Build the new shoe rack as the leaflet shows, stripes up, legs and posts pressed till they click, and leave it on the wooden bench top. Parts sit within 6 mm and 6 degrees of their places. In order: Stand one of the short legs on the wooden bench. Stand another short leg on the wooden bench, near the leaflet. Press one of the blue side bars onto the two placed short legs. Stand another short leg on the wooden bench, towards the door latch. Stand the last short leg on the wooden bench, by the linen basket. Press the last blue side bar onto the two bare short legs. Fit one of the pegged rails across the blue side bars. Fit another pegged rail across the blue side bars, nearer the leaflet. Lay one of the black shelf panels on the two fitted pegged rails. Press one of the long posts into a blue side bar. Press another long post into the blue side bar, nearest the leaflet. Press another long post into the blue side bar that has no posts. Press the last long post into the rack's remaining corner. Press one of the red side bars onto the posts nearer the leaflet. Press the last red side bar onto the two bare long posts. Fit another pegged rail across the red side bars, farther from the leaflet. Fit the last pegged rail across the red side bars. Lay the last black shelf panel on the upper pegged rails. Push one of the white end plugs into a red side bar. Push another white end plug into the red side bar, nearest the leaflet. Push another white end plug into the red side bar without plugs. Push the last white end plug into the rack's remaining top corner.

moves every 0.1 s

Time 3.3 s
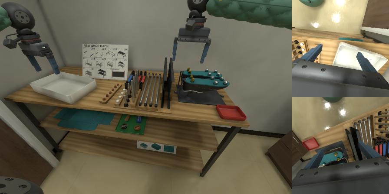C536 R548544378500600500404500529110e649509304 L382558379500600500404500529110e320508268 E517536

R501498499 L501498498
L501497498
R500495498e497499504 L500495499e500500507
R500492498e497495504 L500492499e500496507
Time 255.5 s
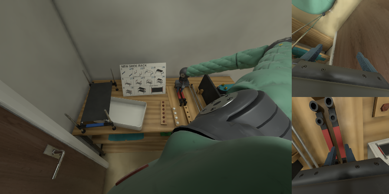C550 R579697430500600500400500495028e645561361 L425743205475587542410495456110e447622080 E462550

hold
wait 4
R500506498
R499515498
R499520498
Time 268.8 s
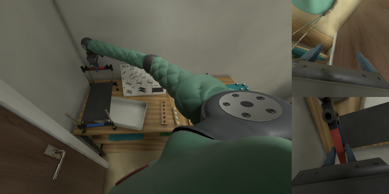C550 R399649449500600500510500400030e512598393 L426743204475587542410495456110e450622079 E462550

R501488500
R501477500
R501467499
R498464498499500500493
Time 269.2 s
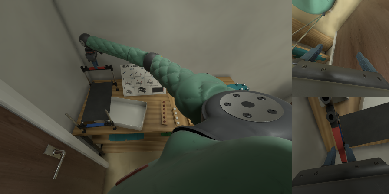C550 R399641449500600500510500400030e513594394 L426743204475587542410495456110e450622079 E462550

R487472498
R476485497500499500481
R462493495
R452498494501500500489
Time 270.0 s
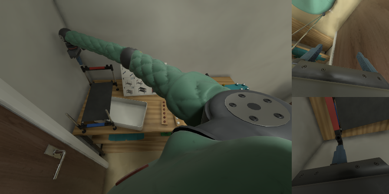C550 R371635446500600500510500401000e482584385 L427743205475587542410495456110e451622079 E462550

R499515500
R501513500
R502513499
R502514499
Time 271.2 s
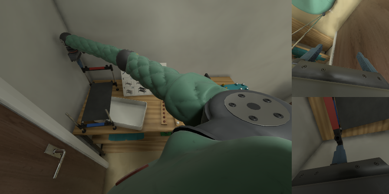C550 R369640447500600500510500401000e477585383 L426743206475587542410495456110e449622081 E462550

R507482500
R514474500
R528479500e527498515
R541490501e538507517
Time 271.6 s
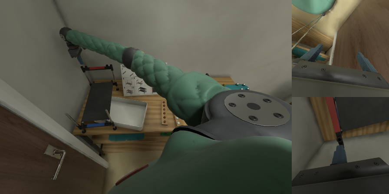C550 R376633447500600500510500401000e489584388 L427742204475587542410495456110e451622079 E462550

R550497504e544513516
R554501505e548514515
R555501507e549512513
R556502506e551511511
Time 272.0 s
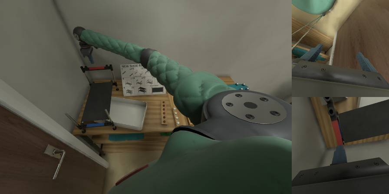C550 R397632449500600500510500401000e511590395 L426742204475587542410495456110e450622079 E462550

R557501505e551508509
R556500505
R550500505
R541502504
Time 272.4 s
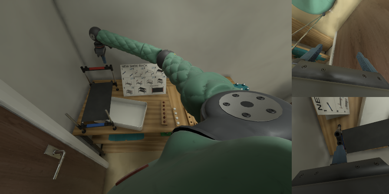C550 R420633451500600500510500401000e534594398 L426743204475587542410495456110e450622079 E462550

R526509502
R513514500
R503515499
R501514499
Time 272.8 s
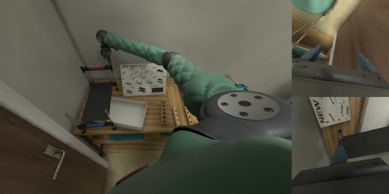C550 R427639452500600500510500401000e541597398 L426743205475587542410495456110e449622079 E462550

R500512499
R501513498
R501514499
hold
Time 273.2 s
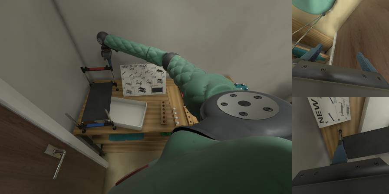C550 R427640453500600500510500401000e540598399 L426743205475587542410495456110e449622081 E462550

hold
hold
hold
hold
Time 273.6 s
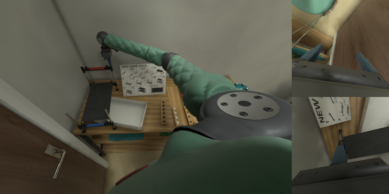C550 R427640454500600500510500401000e539597399 L425743206475587542410495456110e448623081 E462550

R501504498
R501493498
R501476499
R502461498500501500528e499482506
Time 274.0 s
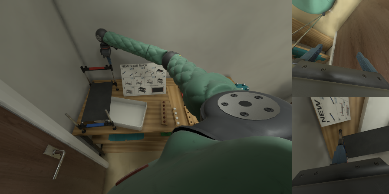C550 R428634452500600500510500400000e541596398 L426742204475587542410495456110e449622079 E462550

R507462496
R514476495500503500500
R525492495500507501500
R537506495500511500500
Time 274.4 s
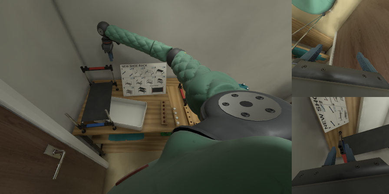C550 R436626451500600500502500400028e547592400 L426743205475587542410495456110e450622079 E462550

R546515495500513500500
R549518494500514500500
R550520493500514500500
R548520492499514500500
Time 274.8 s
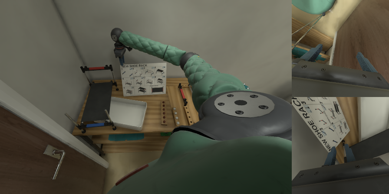C550 R456635448500600500481500402028e567596396 L426742204475587542410495456110e449622079 E462550

R547519492499513500500
R548521492500513500500
R547521492500514500500e544499487
R547520492500514500500
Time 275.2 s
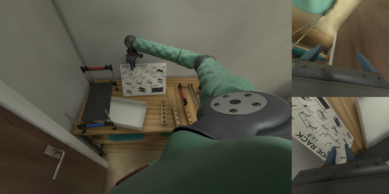C550 R477645446500600500461500408028e588597391 L426742205475587542410495456110e448622079 E462550

R547520492500513500500
R548521492500514500500
R548521492500514500500
R548520492500514499500
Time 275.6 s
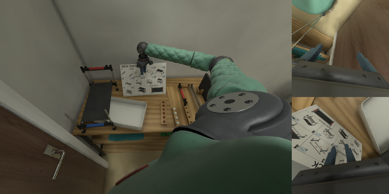C550 R498655443500600500442500418028e607595384 L425742205475587542410495456110e448622079 E462550

R548520492499514499500
R546520492499513500500
R546520493500513500500
R547520493500514500500
